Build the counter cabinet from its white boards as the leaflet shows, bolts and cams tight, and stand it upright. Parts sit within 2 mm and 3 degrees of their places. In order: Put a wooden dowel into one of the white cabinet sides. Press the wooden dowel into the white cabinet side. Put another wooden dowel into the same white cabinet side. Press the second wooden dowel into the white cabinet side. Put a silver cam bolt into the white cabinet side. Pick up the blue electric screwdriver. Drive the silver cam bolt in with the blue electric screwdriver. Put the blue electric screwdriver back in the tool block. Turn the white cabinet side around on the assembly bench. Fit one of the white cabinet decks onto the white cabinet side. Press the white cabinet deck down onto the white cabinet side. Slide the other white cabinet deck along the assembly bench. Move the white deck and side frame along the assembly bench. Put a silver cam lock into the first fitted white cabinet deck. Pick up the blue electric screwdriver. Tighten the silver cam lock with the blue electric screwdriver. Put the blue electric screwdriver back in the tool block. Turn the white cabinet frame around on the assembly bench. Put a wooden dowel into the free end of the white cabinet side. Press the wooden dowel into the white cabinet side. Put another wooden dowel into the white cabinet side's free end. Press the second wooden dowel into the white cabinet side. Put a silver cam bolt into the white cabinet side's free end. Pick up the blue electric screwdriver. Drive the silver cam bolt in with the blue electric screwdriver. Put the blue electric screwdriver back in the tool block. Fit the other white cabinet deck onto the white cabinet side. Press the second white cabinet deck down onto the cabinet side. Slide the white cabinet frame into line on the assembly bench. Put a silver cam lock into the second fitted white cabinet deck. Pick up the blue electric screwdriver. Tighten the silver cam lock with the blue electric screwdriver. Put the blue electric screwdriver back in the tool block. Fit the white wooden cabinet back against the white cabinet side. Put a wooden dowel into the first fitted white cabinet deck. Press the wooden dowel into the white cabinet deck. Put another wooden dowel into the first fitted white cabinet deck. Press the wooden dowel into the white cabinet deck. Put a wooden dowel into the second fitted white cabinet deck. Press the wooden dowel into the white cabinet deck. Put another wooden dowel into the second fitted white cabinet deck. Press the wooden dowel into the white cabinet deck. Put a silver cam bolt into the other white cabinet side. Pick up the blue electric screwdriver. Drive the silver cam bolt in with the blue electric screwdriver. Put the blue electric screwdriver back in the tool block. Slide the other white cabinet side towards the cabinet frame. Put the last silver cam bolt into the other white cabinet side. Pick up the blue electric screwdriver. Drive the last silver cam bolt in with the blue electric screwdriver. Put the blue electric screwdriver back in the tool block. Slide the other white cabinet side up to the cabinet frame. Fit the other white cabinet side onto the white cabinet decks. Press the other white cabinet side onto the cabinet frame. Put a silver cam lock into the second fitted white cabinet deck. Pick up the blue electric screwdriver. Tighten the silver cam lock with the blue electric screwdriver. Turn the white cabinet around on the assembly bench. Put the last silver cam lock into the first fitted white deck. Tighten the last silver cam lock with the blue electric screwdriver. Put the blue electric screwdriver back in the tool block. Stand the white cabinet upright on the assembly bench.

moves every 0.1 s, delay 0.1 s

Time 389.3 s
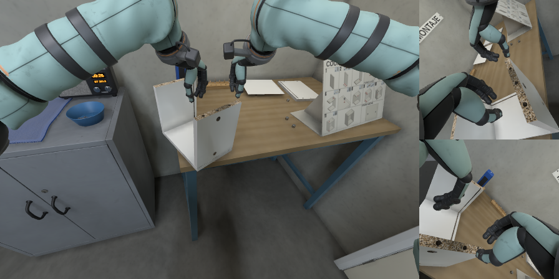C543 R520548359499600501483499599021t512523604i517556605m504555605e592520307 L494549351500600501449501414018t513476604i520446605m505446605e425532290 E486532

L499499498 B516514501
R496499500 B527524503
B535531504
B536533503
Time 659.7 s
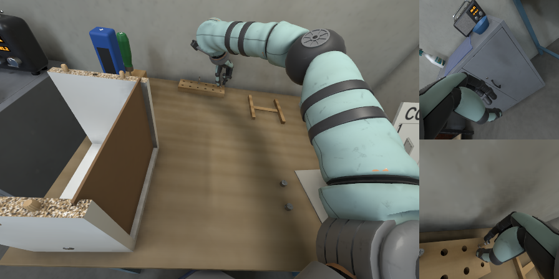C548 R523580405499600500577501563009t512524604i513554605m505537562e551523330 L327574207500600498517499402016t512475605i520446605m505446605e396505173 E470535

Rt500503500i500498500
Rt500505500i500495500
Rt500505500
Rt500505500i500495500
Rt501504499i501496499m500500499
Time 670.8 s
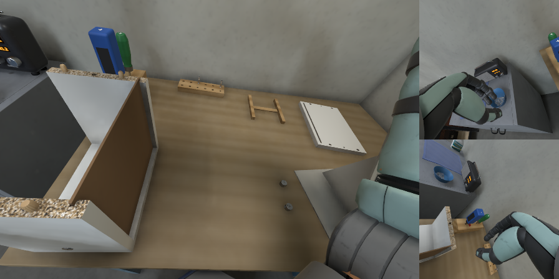C548 R480495316501600501438500579009t513524605i513555606m505537563e560485305 L405495304500600500549500413016t512475605i520446605m505446605e399494225 E470535

L501499498500501500500
hold
hold
B498500496
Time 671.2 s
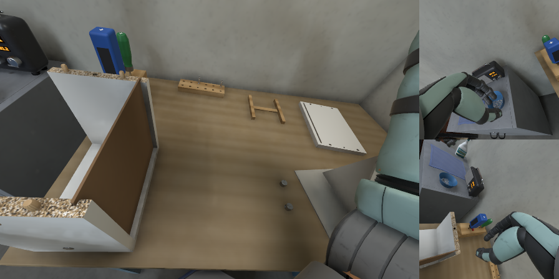C548 R479495316500600500438500578009t513524605i513555606m505537563e560485306 L406495304500600500548500412016t512475605i520446605m505446605e399494225 E470535

B492500487
B483501476
R504496496500500500500 B475501465
B469502454
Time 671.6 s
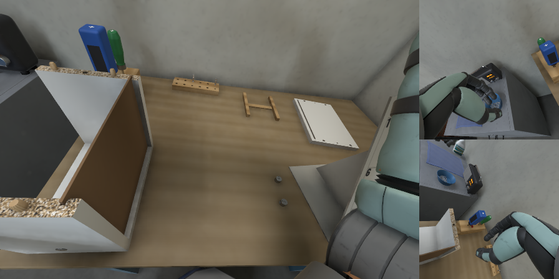C549 R479495315500600500438500578009t513524605i513555606m505537563e564485301 L406495304500600500548499412016t512475605i520446605m505446605e401493224 E470535

B463503445
L501499500 B458503437
B454503431
B451504427
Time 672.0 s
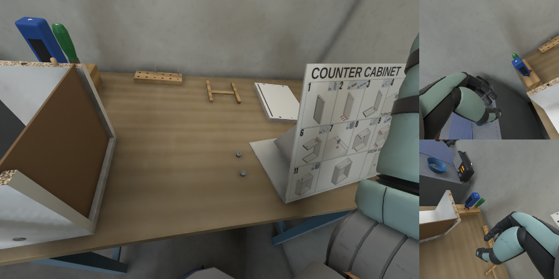C548 R479495315500600500438500578009t513524605i513555606m505537563e564485301 L406495304500600500548500412016t512475605i520446605m505446605e401494226 E470535

R501499498 B448505424
B448505422
B449505423
B450505426
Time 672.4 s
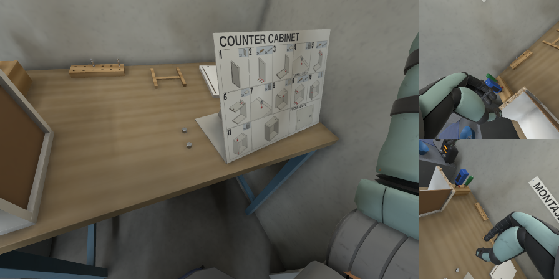C548 R479495315500600500437500578009t513524605i513555606m505537563e563485302 L406495304500600500548500412016t512475605i520446605m505446605e401494226 E470535

B453504432
B458503438
B464503445
B469502454
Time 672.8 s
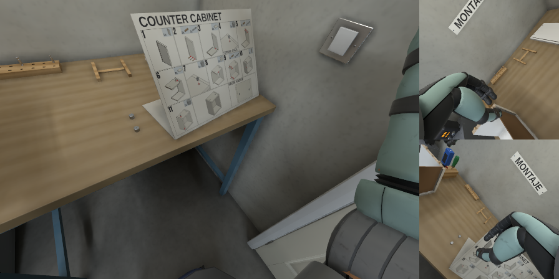C548 R479495316500600500437500578009t513524605i513555606m505537563e561486304 L405495304500600500548500412016t512475605i520446605m505446605e400494227 E470535

B476501464
B483501475
B491501487
B499501494
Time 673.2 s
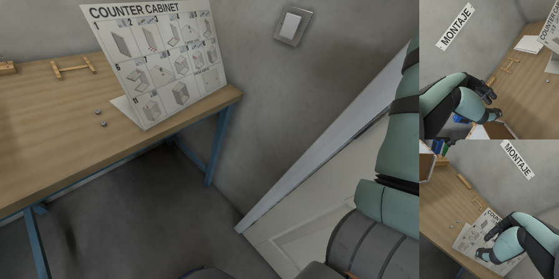C548 R479495316500600500437500578009t513524605i513555606m505537563e559486306 L405495305500600500548500412016t512475605i520446605m505446605e399494226 E470535

B506503490
B512507479
B519511467
B524514457
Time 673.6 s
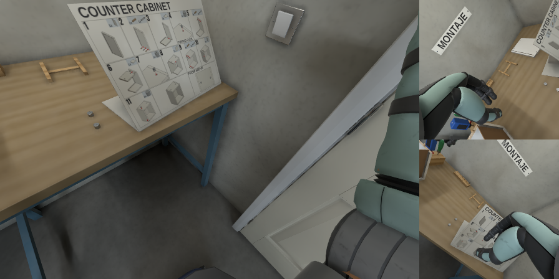C548 R479495316500600500438500578009t513524605i513555606m505537563e559486306 L405495305500600500548500412016t512475605i520446605m505446605e398494229 E470535

B529516447
B534518439
B538520432
B540521427
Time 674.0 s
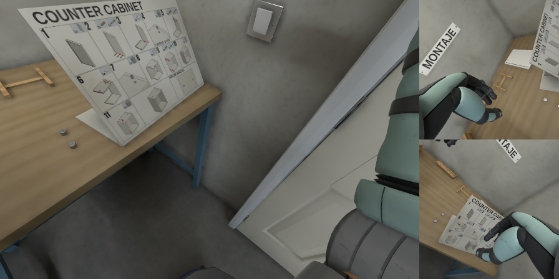C548 R479495316500600500437500578009t513524605i513555606m505537563e560486306 L405495304500600500548500412016t512475605i520446605m505446605e398494231 E470535

B542522424
B543523423
B543523423
B541522425
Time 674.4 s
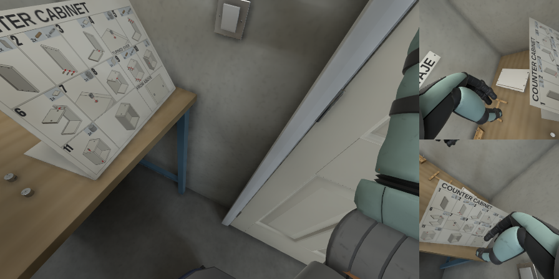C548 R479495316500600500438500578009t513524605i513555606m505537563e560485306 L405495304500600500548500412016t512475605i520446605m505446605e398494230 E470535

B539520430
B536519435
B532517442
B527515451
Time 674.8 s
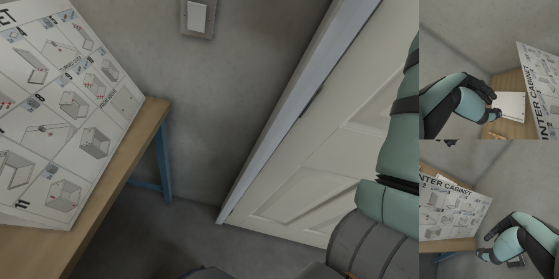C548 R479495315500600500438500578009t513524605i513555606m505537563e561485305 L406495304500600500548500412016t512475605i520446605m505446605e399494228 E470535

B521512461
B516509471
B510506482
hold
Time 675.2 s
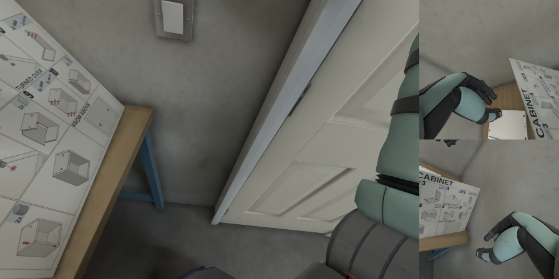C548 R479495315500600500438500578009t513524605i513555606m505537563e560485305 L406495304500600500548500412016t512475605i520446605m505446605e400494225 E470535

hold
hold
hold
hold
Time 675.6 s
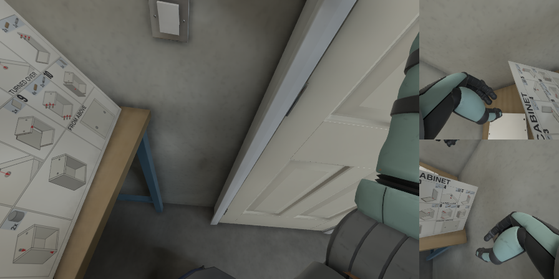C548 R479495315500600500437500578009t513524605i513555606m505537563e559485306 L406495304500600500548500412016t512475605i520446605m505446605e399494226 E470535

hold
hold
hold
hold
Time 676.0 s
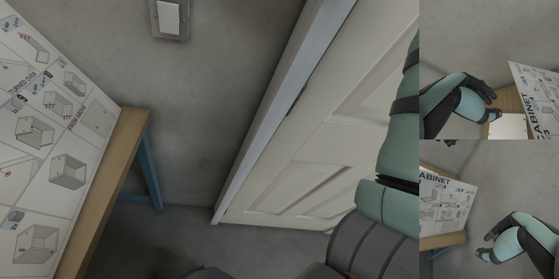C548 R479495316500600500438500578009t513524605i513555606m505537563e560485305 L405495304500600500548500412016t512475605i520446605m505446605e399494225 E470535

E508499
E527497
E556494
E587491
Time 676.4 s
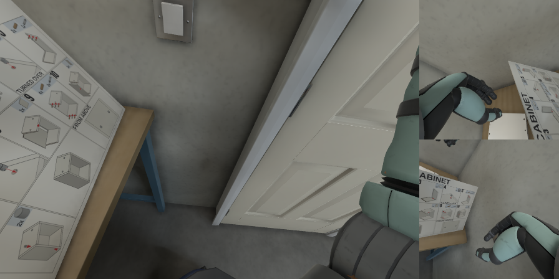C548 R484495317500600500442500582009t513524605i513555606m505537563e564485302 L410495310500600500542500409016t512475605i520446605m505446605e399494231 E474535

E616488
E638485
E653484
E658483
